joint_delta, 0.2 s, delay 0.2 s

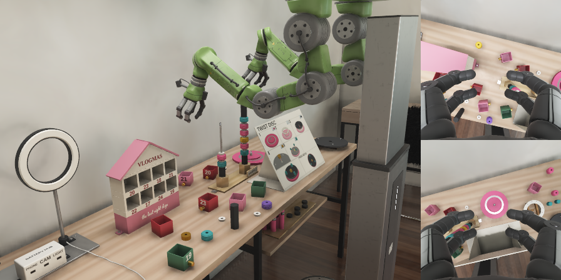R joints 3 -13 83 59 122 141 -136, 558 -240 392, 33 -7 -94, -23 -97 0, 52, tips 18 -34 133, 18 34 133, -18 33 133, -18 -34 133. L joints 3 -12 69 69 127 133 -131, 560 237 333, 33 8 -94, 22 -98 0, 48, tips 18 32 132, 18 -32 132, -18 -32 131, -18 33 132. Torso joints 827. Base. Camera -413 1283 674, 61 -74 -29, -78 -63 -4

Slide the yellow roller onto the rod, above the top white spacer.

R497500501500498501501500i500500500m500500500r500500499 L503500499500502499499499t500499499i500500500m500500500r500500499 B500507491
